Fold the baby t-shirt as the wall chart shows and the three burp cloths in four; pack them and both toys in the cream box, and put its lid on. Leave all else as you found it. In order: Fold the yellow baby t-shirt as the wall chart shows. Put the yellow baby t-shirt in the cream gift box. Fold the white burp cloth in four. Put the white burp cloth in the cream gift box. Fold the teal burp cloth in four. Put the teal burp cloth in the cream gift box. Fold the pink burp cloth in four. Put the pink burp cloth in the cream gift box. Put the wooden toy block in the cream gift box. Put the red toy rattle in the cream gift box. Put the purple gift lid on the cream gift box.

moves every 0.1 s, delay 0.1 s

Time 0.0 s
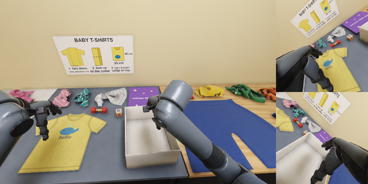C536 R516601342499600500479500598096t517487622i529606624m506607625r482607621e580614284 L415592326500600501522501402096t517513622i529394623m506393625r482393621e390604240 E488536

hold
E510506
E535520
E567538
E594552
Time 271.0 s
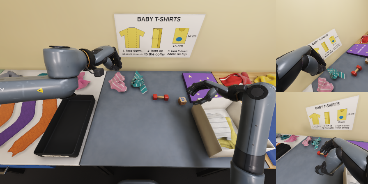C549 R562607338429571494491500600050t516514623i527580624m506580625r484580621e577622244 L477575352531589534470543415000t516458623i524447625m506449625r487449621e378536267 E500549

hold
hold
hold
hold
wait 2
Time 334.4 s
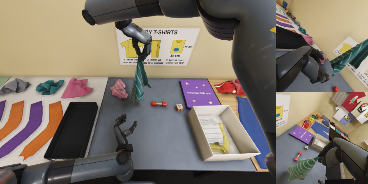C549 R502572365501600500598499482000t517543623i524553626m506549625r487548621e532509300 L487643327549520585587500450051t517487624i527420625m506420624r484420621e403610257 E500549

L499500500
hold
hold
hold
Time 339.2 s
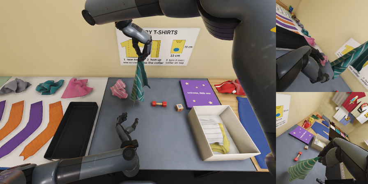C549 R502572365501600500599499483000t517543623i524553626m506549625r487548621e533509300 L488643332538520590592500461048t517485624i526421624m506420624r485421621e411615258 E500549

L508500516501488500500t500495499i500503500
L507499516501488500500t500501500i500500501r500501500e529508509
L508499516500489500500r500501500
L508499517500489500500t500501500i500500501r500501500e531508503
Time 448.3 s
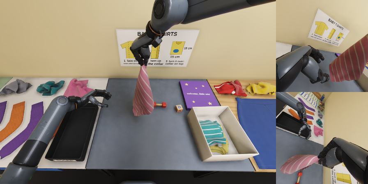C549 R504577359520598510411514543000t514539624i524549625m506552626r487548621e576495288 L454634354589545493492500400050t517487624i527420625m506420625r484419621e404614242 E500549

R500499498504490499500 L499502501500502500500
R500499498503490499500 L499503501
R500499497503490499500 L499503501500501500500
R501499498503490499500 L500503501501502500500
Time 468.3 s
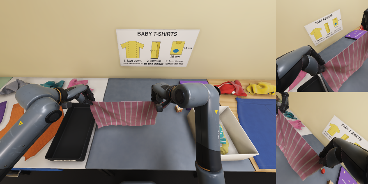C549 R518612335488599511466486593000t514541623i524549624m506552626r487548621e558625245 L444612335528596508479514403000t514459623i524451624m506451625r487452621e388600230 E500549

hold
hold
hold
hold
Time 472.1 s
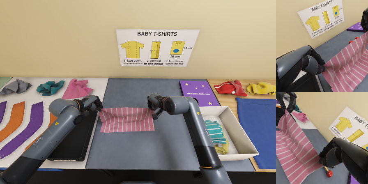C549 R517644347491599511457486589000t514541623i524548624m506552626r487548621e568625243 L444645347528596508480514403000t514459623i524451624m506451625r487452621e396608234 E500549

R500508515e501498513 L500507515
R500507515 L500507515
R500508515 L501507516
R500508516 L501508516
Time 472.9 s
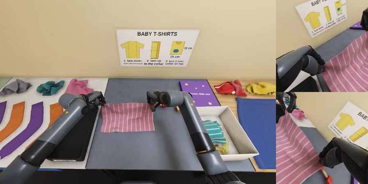C549 R517651361491599511456486589000t514541623i524548624m506552626r487548621e569622255 L444651361528596508480514403000t514459623i524451624m506451625r487452621e399610246 E500549

R501508516 L500508516
R500508515 L500508516
R500508515 L500509514
R500508515 L500508514
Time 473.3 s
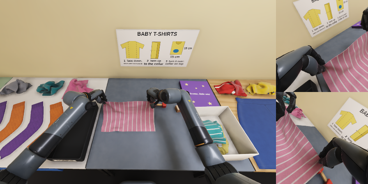C549 R517656368491599511456486589000t514541623i524548624m506552626r487548621e568620262 L444656368528596508480514403000t514459623i524451624m506451625r487452621e403611254 E500549

R500508515 L500508515
R501509514 L500509515
R501508513 L500508513
R501506511 L501507511
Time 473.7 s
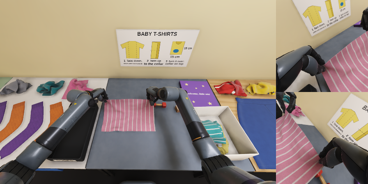C549 R517659374491599511456486589000t514541623i524548624m506552626r487548621e567619266 L444659374528596508480514403000t514459623i524451624m506451625r487452621e404611259 E500549

R500504508 L500505508
R500503506 L500503506
hold
hold
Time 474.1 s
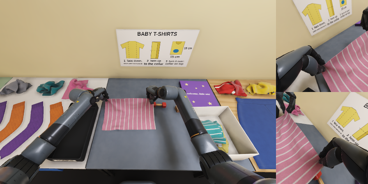C549 R517661378491599511456486589000t514541623i524548624m506552626r487548621e566618269 L444661377528596508480514403000t514459623i524451624m506451625r487452621e406610262 E500549

hold
hold
R500501500
hold
R500500500
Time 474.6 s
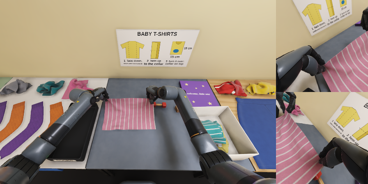C549 R517661378491599511456486589000t514541623i524548624m506552626r487548621e566618270 L444661377528596508480514403000t514459623i524451624m506451625r487452621e406610263 E500549

hold
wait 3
R500500498 L500500498
R500500495501500501500 L500500495501500500500
R500501491 L499500491502500500500
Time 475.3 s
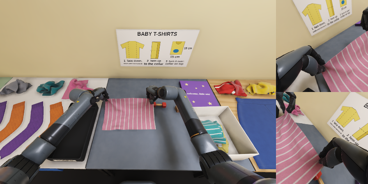C549 R517661377491599511456486589000t514541623i524548624m506552626r487548621e566618269 L444661377528596508480514403000t514459623i524451624m506451625r487452621e406610262 E500549

R500501488502501501500 L500500488502500500500
R500502486503501501500 L500501485502500500500
R500502485503500501500 L500503484503500499500
R501503485502500501500 L500503484503500499500
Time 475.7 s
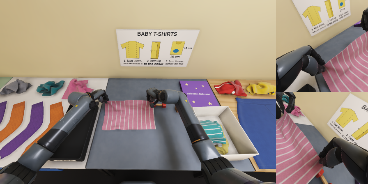C549 R517662373490598514458483589000t514541623i524548624m506552626r487548621e567620263 L444661372528595511480517403000t514459623i524451624m506451625r487452621e405612257 E500549

R501503484502500501500 L500503484503500499500
R500504484503500501500 L500503484
R500504484503501501500 L500503484503500500500
R500504484502501502500 L499503484503500500500
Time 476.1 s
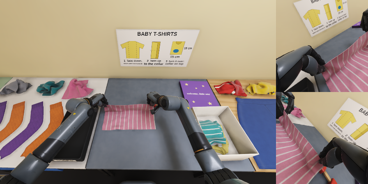C549 R518663366488598518458479588000t514541623i524548624m506552626r487548621e568622255 L444663366530594514480521404000t514459623i524451624m506451625r487452621e404613249 E500549

R500504485502500502500e506503484 L500504484503500499500
R500505485502500501500e506502484 L500505484503500499500
R501506485502500501500 L500506484
R500506484503500501500 L500506484502500499500
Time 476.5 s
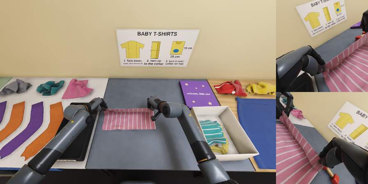C549 R518664360486597521459475588000t514541623i524548624m506552626r487548621e569624248 L444664359530593519480525405000t514459623i524451624m506451625r487452621e404614240 E500549

R500507484502500501500 L500506484503500499500
R500507486502501502500e497502482 L500506485503500500500
R501507487502501502500e497501482 L500507486503500500500
R500508487502500501500e499500484 L500508487503500499500
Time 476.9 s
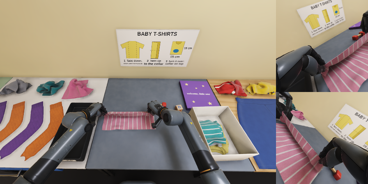C549 R518667353485596525460471587000t514541623i524548624m506552626r487548621e570624240 L444667352531593522480529406000t514459623i524451624m506451625r487452621e404614233 E500549

R500508488502500501500e497500484 L500508487
R501510488502500501500 L500509488502500499500
R500510488502500501500 L500510488
R500512489502500500500 L500511488502500500500
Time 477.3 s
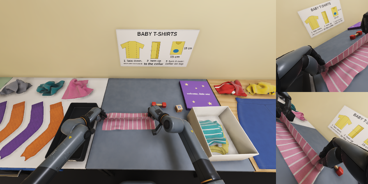C549 R518671348483595528461468586000t514541623i524548624m506552626r487548621e569625233 L444671347532591525480532407000t514459623i524451624m506451625r487452621e404614228 E500549

R500512489502501501500 L500512489502500500500
R501513489e500500490 L500513490502500500500
R501513490502500501500e498500491 L500513490502500500500
R500512492502500501500e501499494 L500512490502500499500
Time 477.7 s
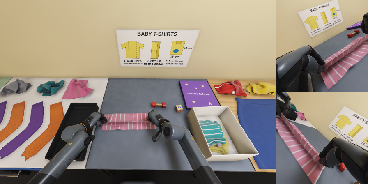C549 R518676343482594530462465586000t514541623i524548624m506552626r487548621e569624229 L444676342532591528480535408000t514459623i524451624m506451625r487452621e405614224 E500549

R500511493 L501511492
R500509495 L500509495501500500500
R500506497501500500500 L500506497
R500503498 L500503498
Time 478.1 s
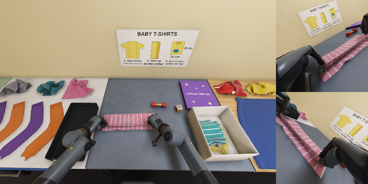C549 R518681341482593532462463585000t514541623i524548624m506552626r487548621e570624227 L444681339533590529480537409000t514459623i524451624m506451625r487452621e405614222 E500549

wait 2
R500500500
hold
Rt508532484m500487493 Li498519491
Rt506522490i499489495m500494495r500505500 Lt505478490i499511495m500504497r500495500
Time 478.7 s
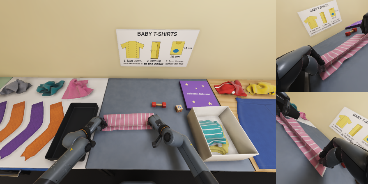C549 R518682340482593533462463585000t514541623i524548624m506552626r487548621e571624227 L444681338533590530480537409000t514459623i524451624m506451625r487452621e405614222 E500549

Rt504502498i501506500m500506498r499510500 Lt503498497i501494499m500489501r499490500
Rt503488500i501515501m500513499r498520502 Lt503512500i501485501m500486501r498479502
Rt504485501i502518500m500512499r499515500 Lt504515501i502482501m500484500r499485500
Rt502485501i501515500m500510500r499508499 Lt502514501i501486500m500490499
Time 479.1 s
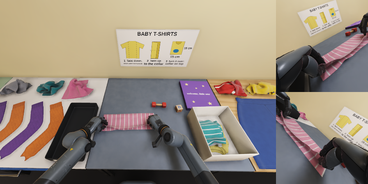C549 R518681340482593533462463585008t516535623i524558625m506561625r486563622e571624227 L444681338532590530480537409008t516465623i525441625m506440625r486437622e405614222 E500549

Rt500494501i501507500m500504500r500502499 Lt500506500i501494499m500495499
Rt500499500i500501500 Li500499500
hold
Lm500501500
Lt500499500
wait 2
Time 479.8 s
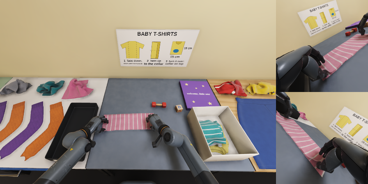C549 R518682340482593533462463585024t517527623i525567625m506567625r486567621e571624227 L444681338532590530480537409024t517474623i525433625m506433624r486433621e405614222 E500549

R500499497 L500499497
R500497494 L500497494
R500495490 L500494490
R500492487 L500492487
R499488485 L499489485
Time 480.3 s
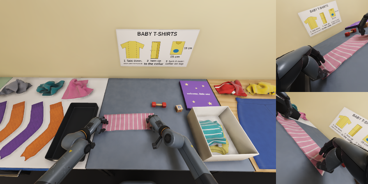C549 R518680338482593533462463585024t517527623i525567625m506567625r486567621e571623224 L444680336533590530480537409024t517473623i525433625m506433624r486433621e405613219 E500549

R499484484 L499485485
R500483486e497496482 L500483487
R500483490500499500500t500499500i500501500m500501500r500502500 L500482490
R499484496499494499500 L500482495499498500500
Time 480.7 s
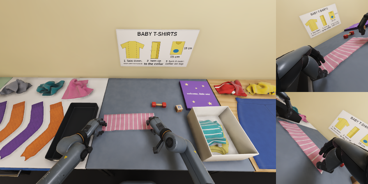C549 R518674331482593533462463585024t517527623i525567625m506567625r486567621e569622216 L444674330532590530480537409024t517473623i525433625m506433624r486433621e405610212 E500549

R498485501497490497500t500498500i500502500m500502500r500502500 L500483499497497500500
R496484504496487496500 L500483501497497500500
R493484506496486496500t500497500i500502500m500502500r500502500 L501483501497497500500
R491485507497486496500e516501527 L500483501497496501500
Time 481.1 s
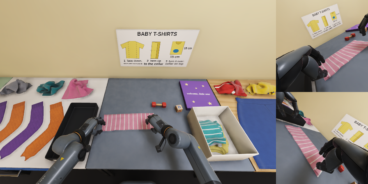C549 R517667331481594527450467580028t517525623i526569625m506569625r485569621e572622218 L444667328532591528484534408024t517473623i525433625m506433624r486433621e407610208 E500549

R490486507497487497500t500497500i500502500m500502500r500502500e515500529 L500483501497496501500
R490488507496487497500 L500483500496496501500
R489490508496486496500t500498500i500502500m500502500r500502500 L501483500496497500500
R489494508497486496500 L500484501497497500500
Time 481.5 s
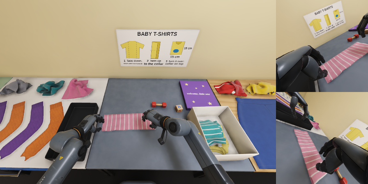C549 R513662333482596519433474570033t517522623i526571625m506571625r485571621e578622231 L444659328529592525488529405024t517473623i525433625m506433624r486433621e412612206 E500549

R489497507497486496500t500498500i500502500m500502500r500502500 L500484502497497500500
R489498507497486497500 L500484501498497500500
R489499507498486497500t500498500i500502500m500502500r500502500 L500484501498498500500
R489500507499487496500 L499485502498499500500
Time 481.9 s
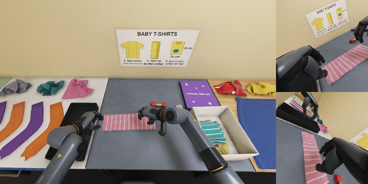C549 R508660336484598511419481555037t517520623i526573625m506573625r485573621e580621244 L444652329528593523493525404024t517473623i525433625m506433624r486433621e414613206 E500549

R489499507499487496500t500498500i500502500r500502500 L499485504498498500500
R487499507499486496500i500501500m500501500 L498485504
R487500508499486496500t500498500i500501500m500502500 L498486505498498500500
R487500508498486496500i500501500 L498486505
